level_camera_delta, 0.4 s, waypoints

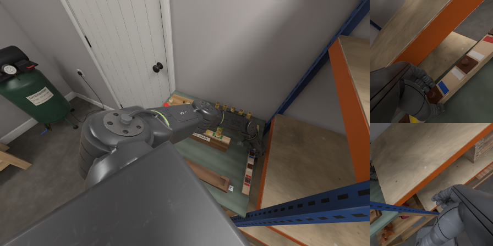R 365 489 -213, -63 48 61, 74 62 28, 81, tips 13 -10 103, 18 89 104, 3 90 105, -11 90 102, -24 88 86. L 363 705 326, 0 100 0, -87 0 49, 26, tips 13 -20 104, 18 -58 105, 3 -58 105, -11 -56 102, -23 -55 92. Base. Head 53 53. Camera 719, 0 80 61, 100 0 0

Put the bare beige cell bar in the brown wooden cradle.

R500500500 L486447498500511500485t501485496i499509498m500506498r500503499l500502500 B500500500
